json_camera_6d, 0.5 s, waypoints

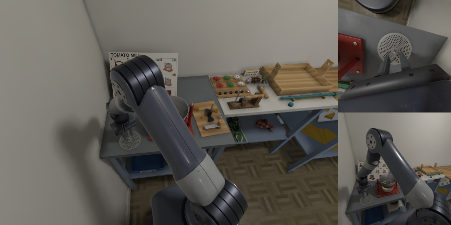R -216 118 830, 1 63 78, -80 46 -37, 28. Base. Head -12 51. Camera 777, 0 -63 -78
{"arm": {"position": [-0.216, 0.118, 0.830], "rotation": [0.595, 0.621, -0.510, -0.804, 0.464, -0.372], "gripper": 0.028}, "base": [0.000, 0.000, 0.000], "head": [-0.213, 0.889]}

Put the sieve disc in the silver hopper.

{"arm": {"position": [-0.215, 0.142, 0.860], "rotation": [0.588, 0.631, -0.506, -0.809, 0.459, -0.368], "gripper": 0.028}, "base": [0.000, 0.000, 0.000], "head": [-0.211, 0.889]}
